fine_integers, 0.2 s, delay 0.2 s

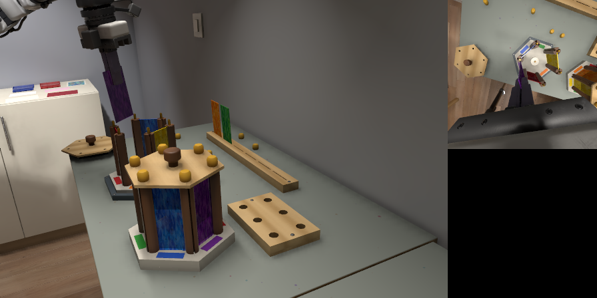R 559 93 245, 10 6 -99, 62 -78 1, 1. Base. Camera 551 -798 388, 25 90 -35, 96 -29 -5
55854,9342,24473,-29357,-10275,-1811,56,0,0,0

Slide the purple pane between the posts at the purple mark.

55760,9325,23554,-29351,-10281,-1816,0,-6,-8,0
